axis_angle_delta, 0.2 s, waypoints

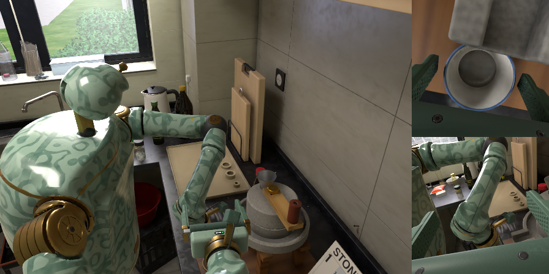R 387 -122 363, -15 99 -7, 99 15 -1, 110. L 391 9 74, 32 11 -94, 32 -95 0, 100. Base. Camera 400 -670 863, -3 87 -49, 100 2 -3

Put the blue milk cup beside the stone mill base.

right position: 0.0 0.0 0.0; rotation: 0.04 0.08 -1.00 0.2
left position: -0.8 -0.3 2.7
base: 0.0 0.0 0.0
